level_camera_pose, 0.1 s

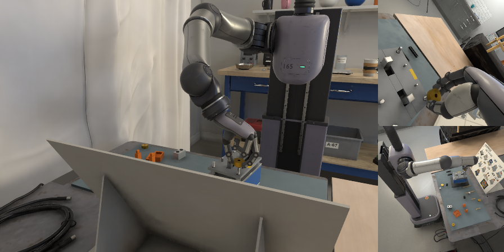R 112 257 549, 0 100 0, 94 0 -34, 18, tips 13 23 104, 20 54 105, 5 52 106, -8 36 47. Base. Camera 1146, 0 31 95, 100 0 0
R528564387500600500594500466018t500500500i500500500m500500500r500500500 B500500500

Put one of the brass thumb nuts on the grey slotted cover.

R528567387500600500594500466003t502518495i498490497m500491497
